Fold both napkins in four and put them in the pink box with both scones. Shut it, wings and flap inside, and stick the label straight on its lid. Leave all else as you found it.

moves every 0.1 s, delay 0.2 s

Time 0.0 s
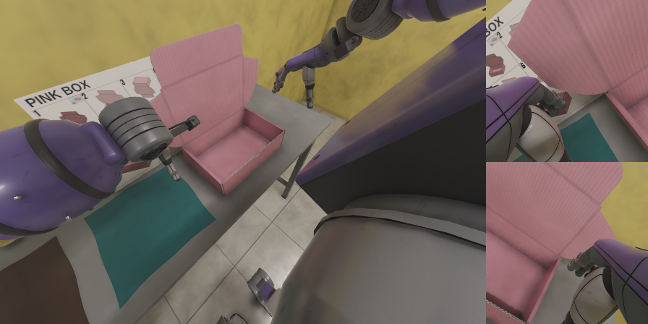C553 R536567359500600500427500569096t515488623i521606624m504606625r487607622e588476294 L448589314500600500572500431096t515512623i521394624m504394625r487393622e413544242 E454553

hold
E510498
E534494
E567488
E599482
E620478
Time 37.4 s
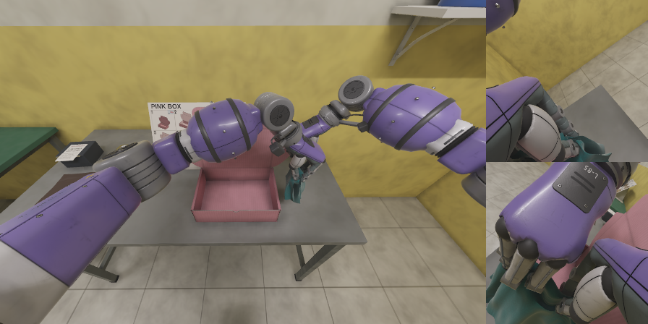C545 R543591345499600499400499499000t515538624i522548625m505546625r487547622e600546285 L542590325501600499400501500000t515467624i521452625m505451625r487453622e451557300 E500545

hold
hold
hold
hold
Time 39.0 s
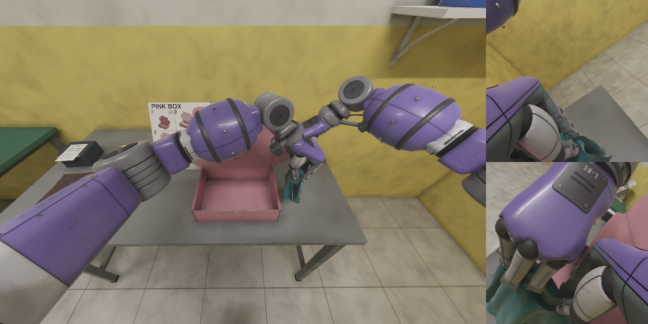C545 R543590345499600499400499499000t515538624i522548625m505546625r487547622e600546284 L542590325501600499400501500000t515467624i521452625m505451625r487453622e451557300 E500545

R498529511500513495500 L500529511501499495500
R496537511500512494500 L498537512501499494500i496524486
R494535510500508494500 L495535510501499493500t506459479
R489534506499504493500 L489535506500499493500
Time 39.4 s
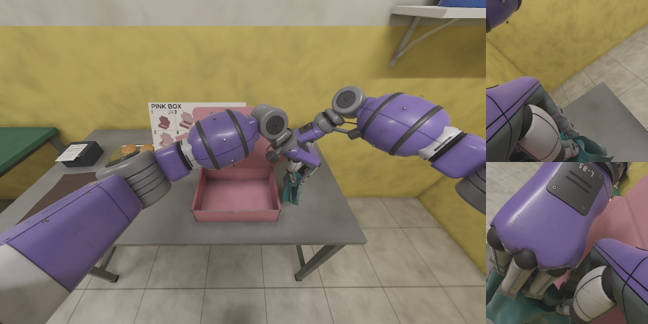C545 R542598348504600499401504511000t515538624i522548625m505546625r487547622e599548285 L543598328505600500400505499000t515467624i521452625m505451625r487453622e451561299 E500545

R483529504499501493500 L482531503500500493500
R475524502500500494500e480504513 L474524502500500494500
R469519500500500494500 L469518500500500494500
R465514500500500495500 L466515500500500495500
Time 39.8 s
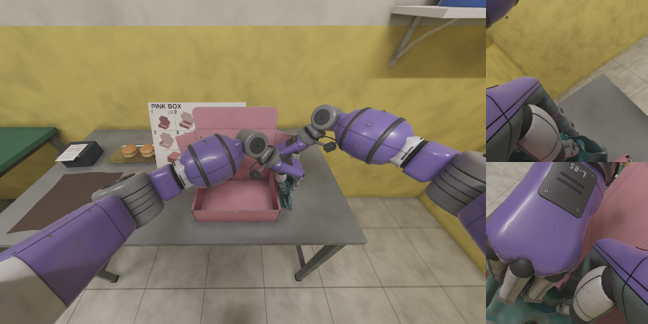C545 R537612351513599497402513515000t515538624i522549625m505546625r487547622e593553288 L537612331515599500401515498000t515467624i522452625m505451626r487453622e446571293 E500545

R465513500500500496500 L466514500500500496500
R468515500499500496500 L468516499500500496500
R472519499499500495500 L472519499500500495500e478509486
R474522499499500495500 L474522500500500495500
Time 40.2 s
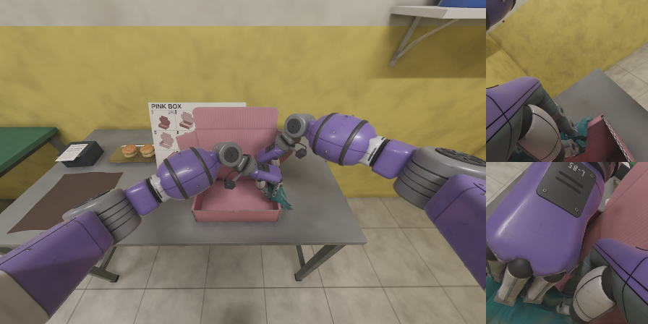C545 R523619351520598497403520515000t515538624i522549625m505546625r487547622e583554294 L523619331522597501403522498000t515467624i522452625m505451626r487453622e434577287 E500545

R475523500500500495500 L475523500500500495500
R475523500500500494500 L475523500500500494500
R476521500499500493500 L475522500500500493500
R475520500499500493500 L475521499500500493500
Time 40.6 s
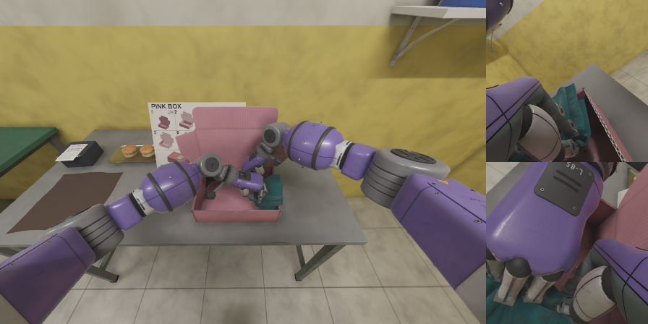C545 R512628350528596495405528515000t515538624i522549625m505546625r487547622e571558297 L513628330530595501405530498000t515467624i522452625m505451626r488453622e426581280 E500545

R475517500500500494500t505538479i496475486r500501500 L476518500500500494500t505460480i496524486m501514492
R478514500500500495500t504528487i498484492m500496496r500505500 L478514500500500495500t504469487i498515492m500507495r500495500
R483509500500500496500t501506497i499503499m499511500r500510500 L483509500500500496500t501490497i499496499m500493499r500490500
R489505500t500490500i500516500m499515500r499517500 L489505499t501505501i500484501m501489499r499479502
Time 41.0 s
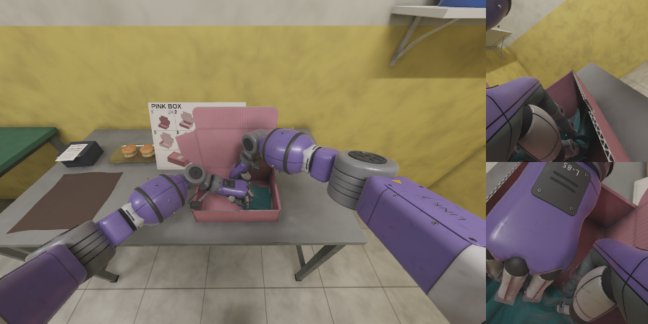C545 R502636350537593494408537515000t515539624i522549625m505546625r487547622e555561299 L502636330539592501408539498000t515467624i521452625m504451626r488453622e422586273 E500545

R494501500t501486501m500518500r500513500 L494502500t501509501i501480501m501483500r500484501
R497500500500500500500t501484502i501516500r501510500 L496500500t500512501i501484499m500486500r500490499
R497499500t500493501i500507500r501505500 L497500500t500506500i500494499m500492500
R497499500t500499500i500502500 L497499500t500501500i500501500m500499500
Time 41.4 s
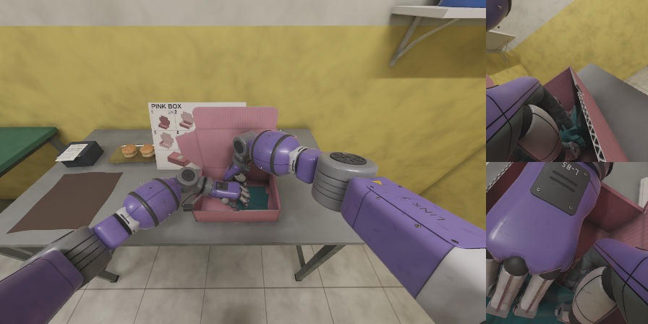C545 R498637350539592494409540515018t515530624i521563625m504563625r487563622e547561299 L498638330542591501409542498020t515471624i521434626m504437625r487434623e421587271 E500545

R497499501t500499500i500501500m500502500r500504500 L497499500t500501500i500500501m500499500r500497500
R495498500 L496498500
R493497500 L494498500
R489495500500500501500 L489495500500500501500t500501500
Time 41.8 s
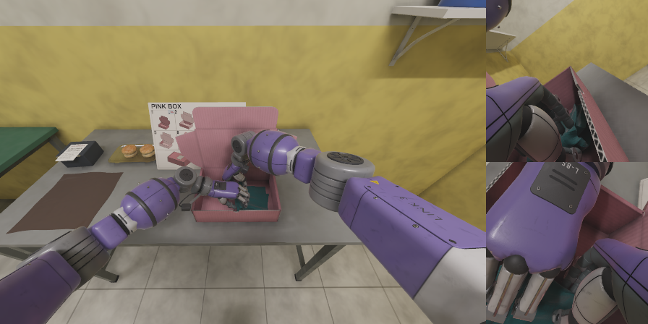C545 R496637350539592494409540515027t515526624i521568625m504568625r488568622e546561299 L497637330541591501409541498027t515474624i521432626m504432625r487432622e420587271 E500545

R485492500500500502500e493494502 L485492499500500502500
R485483500501500505500e504491504 L486483500500500505500
R489473499501500508500e517490504 L489473500500500508500
R494460500502500512500e531488504 L493459500500500512500
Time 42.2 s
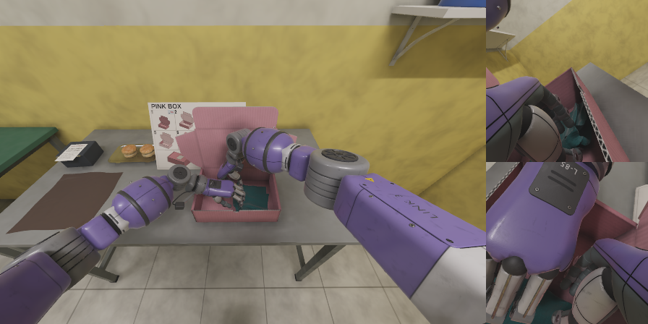C545 R491634350537593494409538515029t515525624i521569625m504569625r488570622e543560299 L492634330539592501408539498029t515475624i521431626m504431625r487430622e417585270 E500545

R497456499502500514500e536489503 L497455500499500514500
R499470500502500510500e524493501 L499471500499500510500
R500488500 L499489500
hold
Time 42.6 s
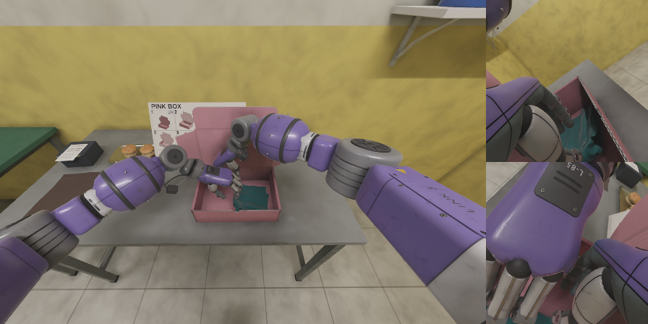C545 R488618350521598497404521515029t515525624i521569625m504569625r488570622e553555301 L488618330523597501403523498029t515475624i521431626m504431625r487430622e409576274 E500545

hold
hold
hold
L501499500
